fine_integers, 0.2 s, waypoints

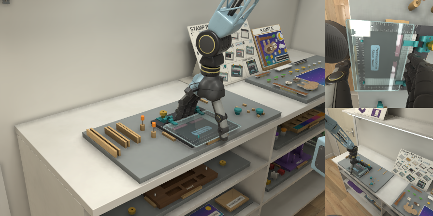R 595 262 906, 5 1 -100, 95 29 5, 152, tips 0 -91 176, 30 87 179, 0 87 179, -30 88 179. Base. Camera -283 802 1439, 83 -37 -43, -39 -92 3
59480,26165,90647,18489,25028,626,15230,0,-9051,17629,3034,8699,17852,0,8685,17854,-3034,8752,17856,0,0,0

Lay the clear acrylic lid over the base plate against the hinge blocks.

59923,26217,90643,18500,25035,593,13942,0,-8791,17751,3034,8505,17926,0,8512,17887,-3034,8709,17912,5,0,-2
